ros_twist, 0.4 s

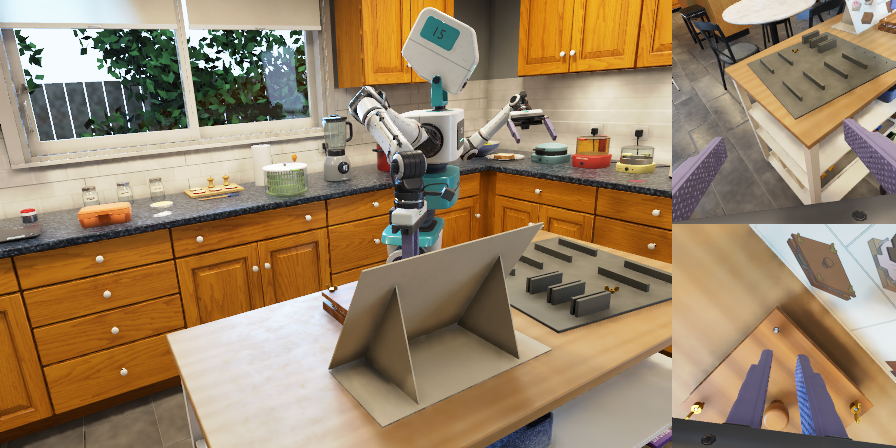R 117 -733 114, 0 0 -100, -6 -100 0, 26. L 404 280 314, 28 -82 -50, -95 -30 -3, 128. Base. Camera 335 -1721 535, -36 89 -28, 93 36 -6

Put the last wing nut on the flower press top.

right_twist: {linear: {x: 0.189, y: 0.103, z: 0.031}, angular: {x: 0.00, y: 0.00, z: 1.37}}
right_gripper: {position: 0.026}
left_twist: {linear: {x: 0.000, y: 0.000, z: 0.000}, angular: {x: 0.00, y: 0.00, z: 0.00}}
left_gripper: {position: 0.128}
cmd_vel: {linear: {x: 0.000, y: 0.000}, angular: {z: 0.000}}
